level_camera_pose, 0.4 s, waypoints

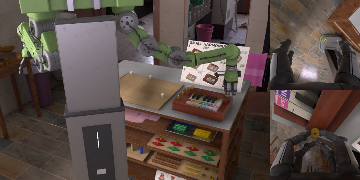R 519 820 1537, 7 100 0, 5 0 100, 20, tips 18 -17 146, 18 19 146, -18 5 146, -18 -6 146. L -649 704 1703, 0 100 0, 99 0 16, 126, tips 18 74 147, 18 -74 147, -18 -74 147, -18 74 147. Base. Camera 1715, -2 45 89, 100 4 0
R630705634507600500505500600020t500500500i500500500m500500500r500500500 L338676676500600500599500516126t500500500i500500500m500500500r500500500 B500500500

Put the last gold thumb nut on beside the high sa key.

R627705631504600494584500554006t500508497i500489496m500488494r500512494
